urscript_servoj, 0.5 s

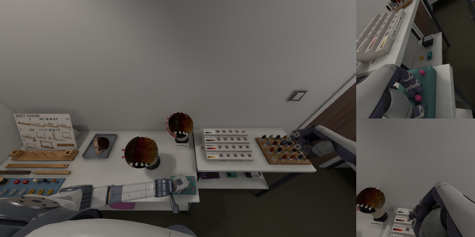R joints 76 102 -80 131 105 -23 24, 439 -284 522, 18 62 -76, 96 5 27, 0, tips 21 44 81, 18 48 125, 6 44 75, -10 40 66, -22 39 59. L joints 13 34 -70 98 5 -35 29, 349 42 50, 3 -3 -100, -69 73 -5, 21, tips 15 -28 125, 24 -64 125, 6 -63 126, -10 -40 66, -21 -39 60. Torso joints 892. Base. Head 13 44. Camera 129 19 858, 70 17 -70, 23 -97 0
servoj([1.3264, 1.7851, -1.3934, 2.2938, 1.8387, -0.3992, 0.4242]) # right
rq_move(255) # right
set_thumb([0.021, 0.044, 0.081]) # right
set_index([0.018, 0.048, 0.125]) # right
set_middle([0.006, 0.044, 0.075]) # right
set_ring([-0.010, 0.040, 0.066]) # right
set_little([-0.022, 0.039, 0.059]) # right
servoj([0.2225, 0.5863, -1.2182, 1.7081, 0.0914, -0.6052, 0.5093]) # left
rq_move(200) # left
set_thumb([0.015, -0.028, 0.125]) # left
set_index([0.024, -0.064, 0.125]) # left
set_middle([0.006, -0.063, 0.126]) # left
set_ring([-0.010, -0.040, 0.066]) # left
set_little([-0.021, -0.039, 0.060]) # left
set_torso([0.892])
set_base([0.000, 0.000, 0.0000])
set_head([0.2334, 0.7693])

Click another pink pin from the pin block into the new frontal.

servoj([1.3262, 1.7832, -1.3930, 2.2920, 1.8383, -0.4001, 0.4247]) # right
set_index([0.017, 0.048, 0.125]) # right
set_middle([0.006, 0.043, 0.075]) # right
servoj([0.2247, 0.5810, -1.2182, 1.7009, 0.0918, -0.6024, 0.5085]) # left
rq_move(255) # left
set_thumb([0.015, -0.037, 0.124]) # left
set_index([0.024, -0.055, 0.125]) # left
set_middle([0.006, -0.052, 0.125]) # left
set_base([0.000, 0.000, -0.0001])
